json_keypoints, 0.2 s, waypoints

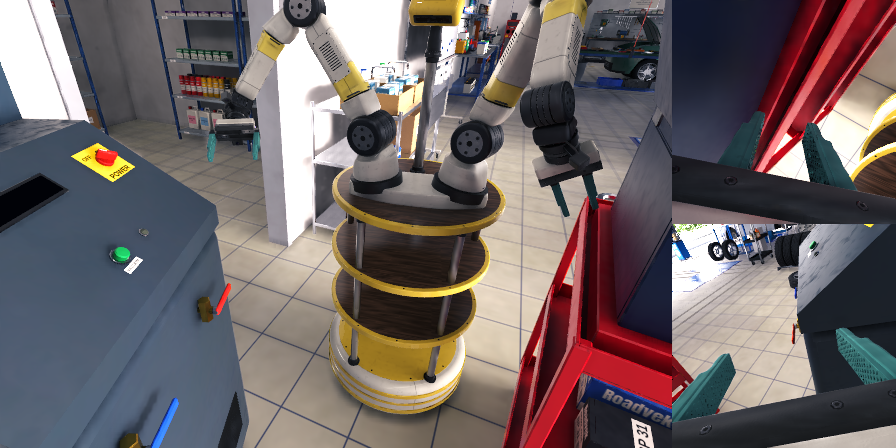R 306 -513 1066, 89 32 -34, 33 -94 -2, 110. L 372 348 1049, -18 53 -83, -12 -85 -51, 43. Camera 1187 -23 1405, -85 -19 -50, -22 97 1
{"right": {"points": [199.1, -551.0, 1106.0, 284.2, -451.7, 1066.8, 327.0, -574.4, 1064.2]}, "left": {"points": [392.9, 284.6, 1148.2, 367.8, 321.1, 1032.3, 375.3, 374.7, 1064.7]}}

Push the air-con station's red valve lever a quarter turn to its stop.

{"right": {"points": [199.2, -550.9, 1106.1, 284.2, -451.5, 1066.8, 327.1, -574.3, 1064.3]}, "left": {"points": [382.1, 321.4, 1108.7, 349.5, 360.5, 998.4, 357.3, 394.1, 1014.6]}}
